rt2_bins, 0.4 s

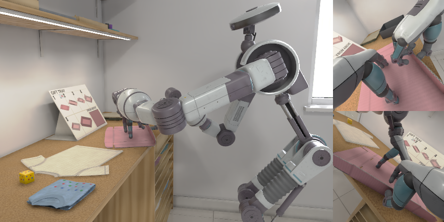R 680 -93 29, 18 8 -98, 91 35 20, 15, tips 24 34 133, 26 83 135, 8 54 93. L 773 -46 23, -8 -7 -99, -37 93 -3, 111, tips 22 8 153, 30 -123 154, 6 -125 155. Base. Camera 310 1510 428, 16 -97 -17, -99 -16 0

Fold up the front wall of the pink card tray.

0 118 124 122 128 128 128 230 128 128 128 128 128 128 128 128 128 128 128 128 128 128 128 23 128 128 128 128 128 128 128 129 128 128 128 128
